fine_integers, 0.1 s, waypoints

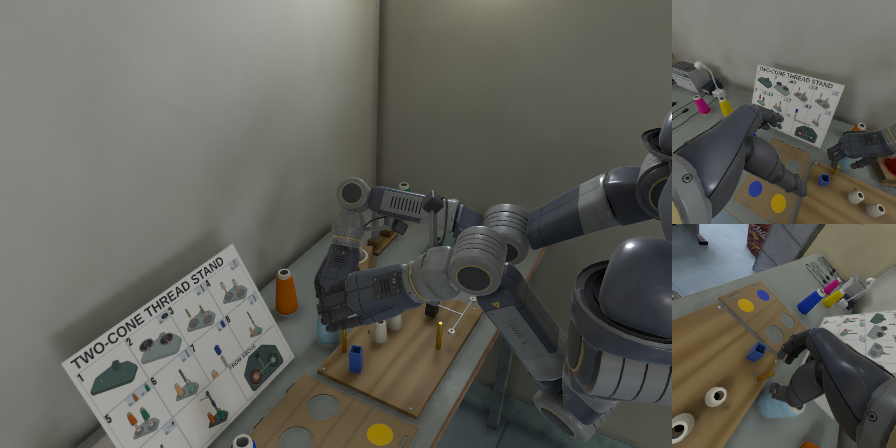R 573 -25 106, -1 0 -100, -21 98 0, 39, tips 15 20 124, 24 74 125, 6 74 125, -10 40 67, -21 39 60. L 452 120 291, 44 -41 -80, -73 -69 -4, 96, tips 15 12 123, 21 -106 124, 4 -106 125, -13 -107 122, -28 -104 102. Base. Camera 100 726 865, 47 -71 -53, -84 -54 -2
57333,-2456,10592,3349,-31142,13,3887,1505,2015,12423,2418,7396,12535,612,7408,12499,-999,4027,6656,-2131,3905,5985,45224,12004,29129,25551,-11230,8804,9600,1501,1198,12309,2112,-10565,12424,399,-10618,12530,-1257,-10691,12154,-2816,-10436,10223,0,0,0

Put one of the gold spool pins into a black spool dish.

57447,-1754,9913,4174,-31120,22,3940,1516,1919,12432,2326,7379,12537,614,7403,12528,-1013,3999,6602,-2058,3938,5903,45215,11917,29140,25545,-11236,8815,9600,1501,1195,12310,2112,-10562,12425,399,-10616,12531,-1257,-10691,12154,-2816,-10435,10223,-76,1,-4
